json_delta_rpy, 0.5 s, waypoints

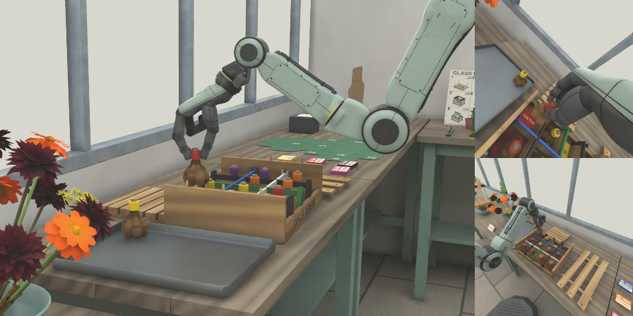R 624 -203 180, 0 0 -100, 95 -33 0, 14, tips 19 39 149, 31 74 151, 8 71 149, -13 51 68. Base. Camera 776 1284 467, -16 -97 -20, -99 16 1

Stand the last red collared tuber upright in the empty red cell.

{"arm": {"position": {"x": -0.6, "y": 0.0, "z": -57.6}, "rotation": {"roll": 0.1, "pitch": -0.2, "yaw": 0.0}, "grip": 0.00, "thumb": {"thumb_x": 1.7, "thumb_y": 13.9, "thumb_z": -4.0}, "index": {"index_x": -1.7, "index_y": -9.0, "index_z": -2.8}, "middle": {"middle_x": -0.2, "middle_y": -4.7, "middle_z": -1.9}, "ring": {"ring_x": 0.0, "ring_y": -0.2, "ring_z": -0.3}}, "base": {"forward": -0.1, "left": 0.0, "turn_left": 0.0}}
